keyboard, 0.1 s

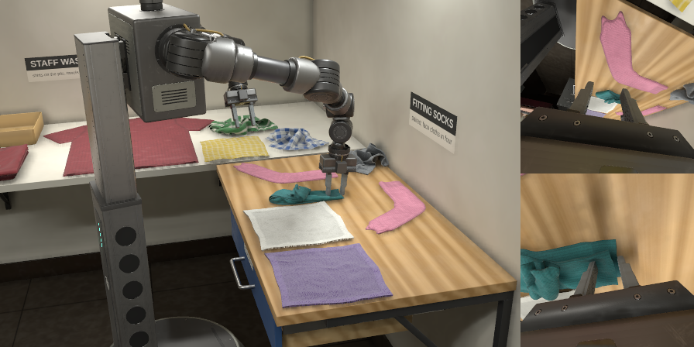R 217 793 1824, -8 100 -2, 98 8 18, 37. L -75 635 2089, 15 87 -47, 95 0 32, 49. Base. Camera 1608, -1 37 93, 100 3 0

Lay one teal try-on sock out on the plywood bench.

R> a2 x14
